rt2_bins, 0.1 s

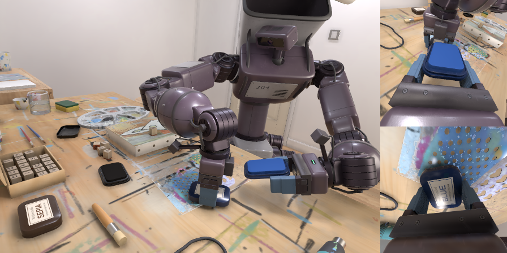R 849 -284 22, 0 -1 -100, -99 15 0, 70. L 853 -139 81, -14 -96 -23, -99 14 2, 70. Camera 1346 -337 382, -93 -1 -37, -3 100 6

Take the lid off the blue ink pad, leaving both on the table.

0 128 128 126 128 128 128 92 128 128 128 128 128 128 92
